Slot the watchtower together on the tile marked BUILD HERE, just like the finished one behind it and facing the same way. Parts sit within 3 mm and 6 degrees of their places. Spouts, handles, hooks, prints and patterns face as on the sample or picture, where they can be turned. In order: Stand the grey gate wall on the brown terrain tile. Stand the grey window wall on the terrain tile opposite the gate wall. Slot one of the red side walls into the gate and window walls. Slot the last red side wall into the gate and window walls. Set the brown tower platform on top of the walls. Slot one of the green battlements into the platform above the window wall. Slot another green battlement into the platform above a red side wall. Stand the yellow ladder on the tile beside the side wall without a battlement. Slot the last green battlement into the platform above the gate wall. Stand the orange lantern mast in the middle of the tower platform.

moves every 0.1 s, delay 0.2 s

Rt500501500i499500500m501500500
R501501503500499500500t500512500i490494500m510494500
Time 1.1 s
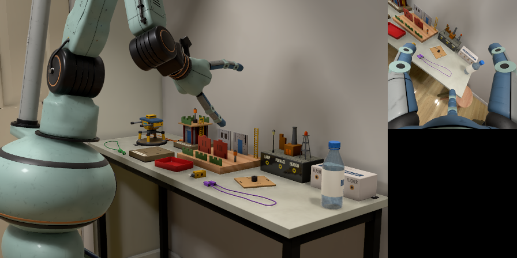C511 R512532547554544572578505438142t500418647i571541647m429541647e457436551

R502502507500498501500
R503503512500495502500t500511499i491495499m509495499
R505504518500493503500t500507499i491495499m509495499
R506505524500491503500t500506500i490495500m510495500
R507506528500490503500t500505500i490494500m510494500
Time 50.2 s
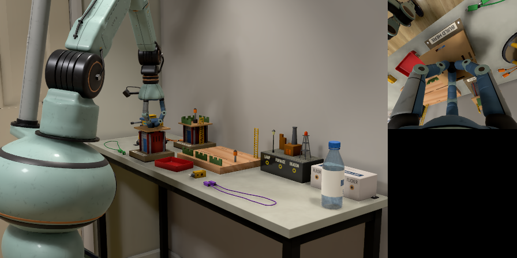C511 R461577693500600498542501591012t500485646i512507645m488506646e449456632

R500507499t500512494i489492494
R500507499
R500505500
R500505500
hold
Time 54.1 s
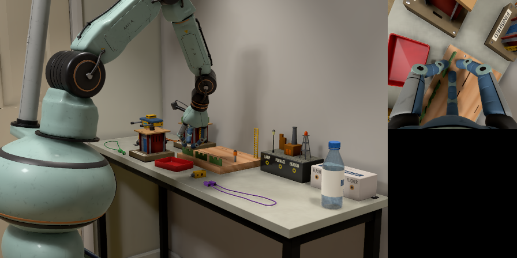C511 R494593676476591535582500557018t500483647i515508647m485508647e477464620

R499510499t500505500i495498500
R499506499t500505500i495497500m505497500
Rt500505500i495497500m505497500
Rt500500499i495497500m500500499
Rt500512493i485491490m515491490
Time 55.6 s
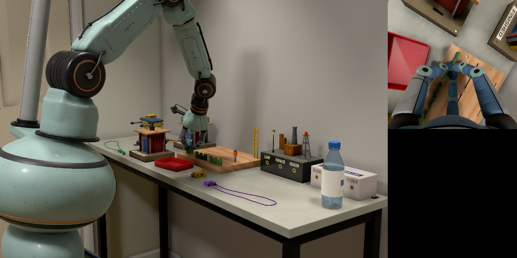C511 R494592676476591535582500557000t500491645i505504645m495504645e476463620

R482462517
R476468524
R471474528
R468480530
R468483531
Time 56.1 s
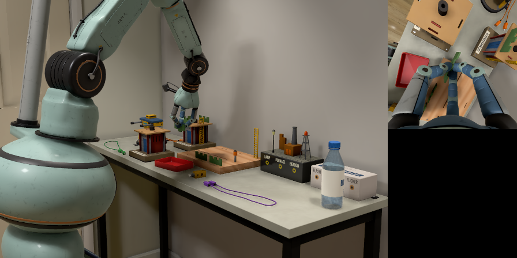C511 R483574686477591535582500557000t500491645i505504645m495504645e465452617

R472493527
R477504522
R487511513
R495511504
R500507500
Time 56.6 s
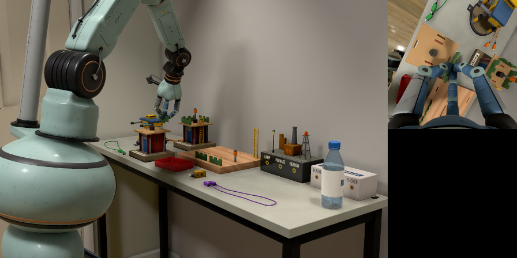C511 R471572699477591534582500557000t500491645i505504645m495504645e459453623

hold
hold
hold
R499501500499501500500
R499502501498501500500
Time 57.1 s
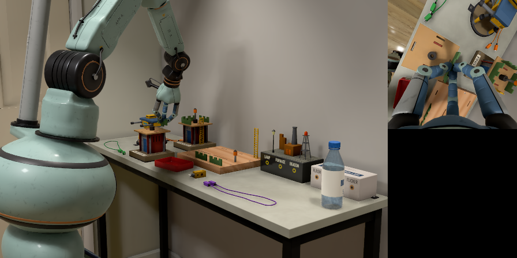C511 R470574699477591535582500557000t500491645i505504645m495504645e460454624

R499503501
R500504500
R500505500
R500505500
R500504500
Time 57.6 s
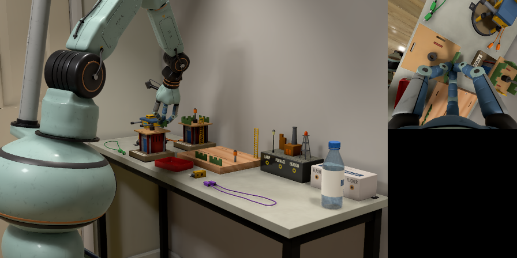C511 R470576699477591533583501556000t500491645i505504645m495504645e460455625

R500504500
R499504500
R499504499t500529479
R499504499
hold
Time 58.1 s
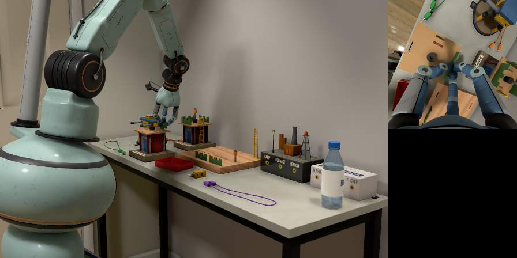C511 R470578699477591533583500556000t500492645i505504645m495505645e460456626

R499503500
hold
Rt500522485i474484476m526483476
R500501500t500508496i490494494m510494494
R501500500t500499500i501500500m499500500
Rt500497500i502501500m497501500
Rt500496500i504502500m496502500
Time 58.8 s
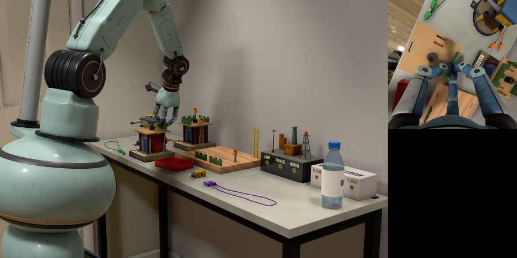C511 R470578699477591533583500556000t500491646i506505646m495505645e460456626

Rt500494500i506503500m494503500
Rt500493500i507503500m494502501
Rt500497501i505502501m495502502
Rt500494501i507503501m492503501
R500498501499501498500t500488501i512506501m487507501
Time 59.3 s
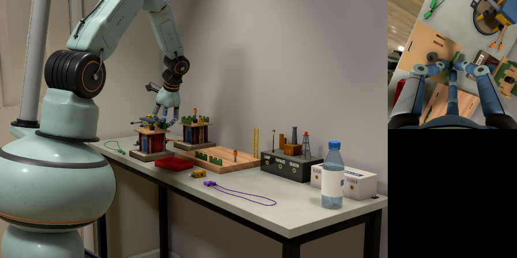C511 R470578699477591533583501556015t500483646i512508646m488508646e460456626

R499495501498501496500t500489500
R497492500497501493500
R496489499495501490500i504502500
R495488499494501487500
R494490499494501486500
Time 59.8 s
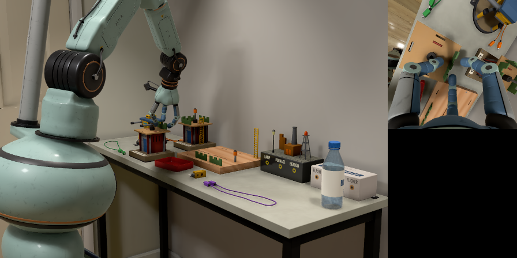C511 R470576699485594530583496555041t500471647i524514647m475515647e456453625

R493493499494501485500
R493497498494502485500
R493499498494502486500
R494500498495502488500
R496504499496501491500
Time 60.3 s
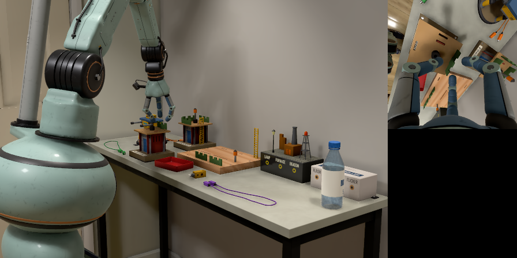C511 R467572697511598519581480555043t500471647i525515647m475515647e447450626

R498507500
R500508501498500500500
R501508501498500502500t500498500i501501500m499500500
R502508500498500503500
R502509500497500504500i502501500m498500500
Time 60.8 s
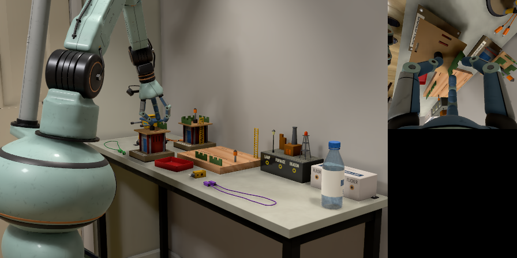C511 R466574697521597513580476555043t500471647i525515647m474515647e446452629

R502510501497500504500t500497501
R502511501498500503500
Rt500496502i502500501m498500501
R501511500499500501500t500496502i503500501
Rt500495502
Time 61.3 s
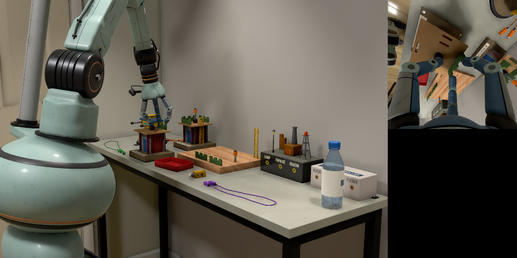C511 R467575697516598510581482556044t500471646i526516646m474515645e447454630

Ri503500502m497500502
R501509500t500494502
R501499500i504501502
R502489498t500502502i498498502m502498502
R511484489497500499500t500512500i490494500m511494500
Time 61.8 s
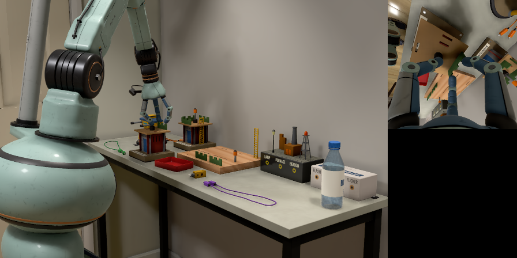C511 R467575697515598509581482556044t500470646i526515646m474515646e447453630

R521487478495500499500t500515499i488493499m512494499
R529499470493500499500t500507497i493496497m507496497
R534507465491501498500t500516493i481489490m519489490
R536510463490501497500t500505499i494497498m506497498
R536511461490501497500t500514494i483491491m516491491
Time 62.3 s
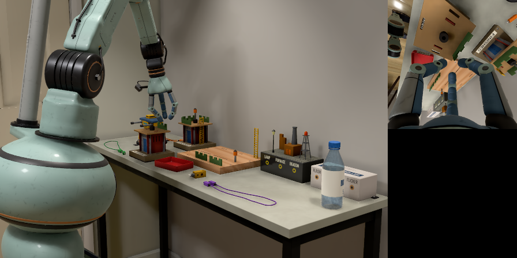C511 R477571687516599501581486557023t500480646i517509646m483509646e451451625

R536511462490501498500t500495504i506504505m494504505
R536511462490501498500t500504498i495497498m505497498
R537511462490501497500t500493504i508505505m492505505
R536511462490501497500t500495502
R536511462490501497500
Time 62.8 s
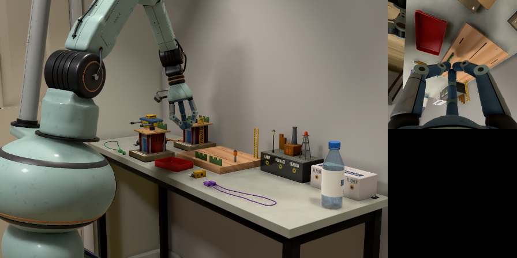C511 R496577665520596482581494558004t500489644i508504643m492504643e460453623

R535512464491501497500
R530517469492500498500
R524523475493500498500
R514521486
R504516495
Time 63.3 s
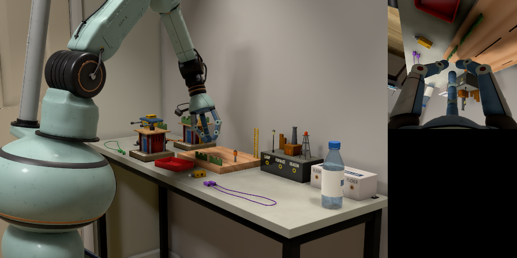C511 R514584645523591467582501557018t500483646i514508646m485508646e470460623

R500509499
R500503500
hold
hold
R500503500499500500500
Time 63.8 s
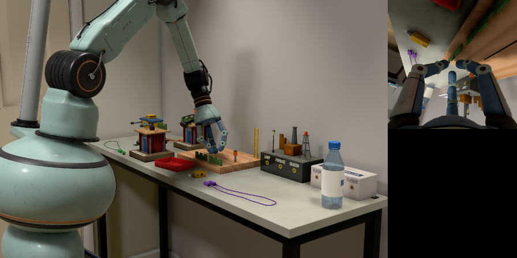C511 R516590643524591465582501557018t500483646i514508646m485508646e472463624

R501507500
R501511500
R500514500t500505500i496498500m503498500
R499514500
R499510500t500505500m504498500
